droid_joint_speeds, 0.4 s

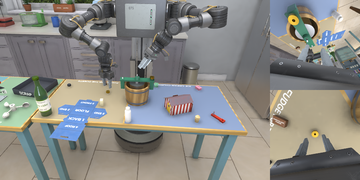R joints 84 26 -126 117 -57 -22 -153, 381 -206 65, 0 0 -100, 51 86 0, 47. L joints 94 33 -104 121 -43 -8 55, 465 49 266, 12 -57 -81, 85 -37 38, 41. Torso joints 851. Base. Camera 1457 125 702, -85 -10 -52, -12 99 1

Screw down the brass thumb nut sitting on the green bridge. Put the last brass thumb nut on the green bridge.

[-0.01, 0.00, 0.00, -0.01, 0.01, -0.01, -0.01, 0.57, 0.32, -0.26, -0.24, 0.00, -0.17, 0.26, 1.32, 0.63, 0.005, 0.000, 0.000, 0.000]
